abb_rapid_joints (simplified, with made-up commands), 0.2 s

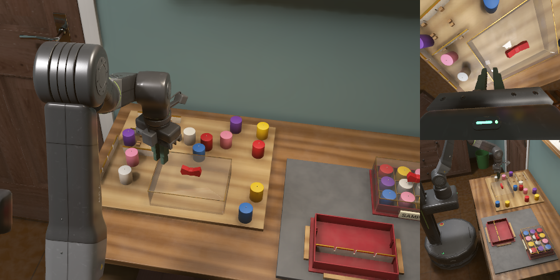R joints -4 36 86 0 58 29, 552 -33 126, -1 -1 -100, -42 -91 1, 13. Torso joints 403. Base. Camera -354 -319 1066, 72 12 -68, 18 -98 1
MoveAbsJ [-3.9,35.6,86.4,-0.3,58.3,29.1], v10, fine, tool0;
g_MoveTo 12.8;
Set_torso [403.3];
Set_base [0.0,0.0,0.0];

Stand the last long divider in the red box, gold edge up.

MoveAbsJ [-9.5,37.0,83.8,-0.3,59.0,27.6], v300, fine, tool0;
Set_base [0.2,0.0,0.0];
